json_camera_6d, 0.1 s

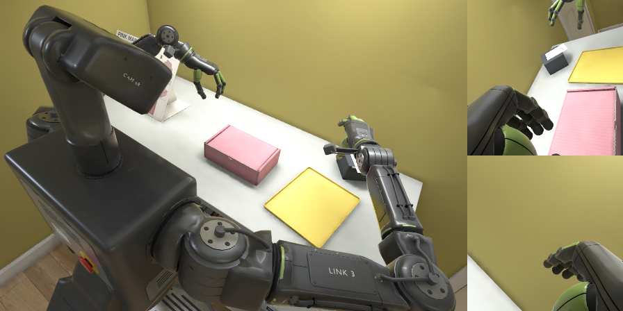R 333 -49 862, -1 20 98, 18 -96 20, 90, tips 15 -5 125, 21 99 126, 4 99 125, -13 99 122, -28 99 105. L -79 -208 952, 11 84 53, -99 9 7, 31, tips 15 -24 124, 21 -69 125, 4 -71 125, -13 -71 122, -28 -73 109. Base. Camera 1565, 7 -74 -67
{"right": {"position": [0.333, -0.049, 0.862], "rotation": [-0.983, -0.183, 0.026, 0.185, -0.962, 0.202], "gripper": 0.090, "thumb": [0.015, -0.005, 0.125], "index": [0.021, 0.099, 0.126], "middle": [0.004, 0.099, 0.125], "ring": [-0.013, 0.099, 0.122], "little": [-0.028, 0.099, 0.105]}, "left": {"position": [-0.079, -0.208, 0.952], "rotation": [-0.015, 0.538, -0.843, -0.994, 0.086, 0.072], "gripper": 0.031, "thumb": [0.015, -0.024, 0.124], "index": [0.021, -0.069, 0.125], "middle": [0.004, -0.071, 0.125], "ring": [-0.013, -0.071, 0.122], "little": [-0.028, -0.073, 0.109]}, "base": [0.000, 0.000, 0.000]}

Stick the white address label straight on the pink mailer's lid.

{"right": {"position": [0.370, -0.050, 0.852], "rotation": [-0.986, -0.164, 0.013, 0.165, -0.981, 0.104], "gripper": 0.094, "thumb": [0.015, -0.008, 0.125], "index": [0.021, 0.102, 0.126], "middle": [0.004, 0.102, 0.125], "ring": [-0.012, 0.102, 0.122], "little": [-0.028, 0.102, 0.103]}, "left": {"position": [-0.071, -0.215, 0.943], "rotation": [-0.150, 0.564, -0.812, -0.987, -0.040, 0.155], "gripper": 0.030, "thumb": [0.015, -0.024, 0.125], "index": [0.021, -0.068, 0.125], "middle": [0.004, -0.069, 0.125], "ring": [-0.013, -0.071, 0.122], "little": [-0.028, -0.073, 0.109]}, "base": [0.000, 0.000, 0.000]}
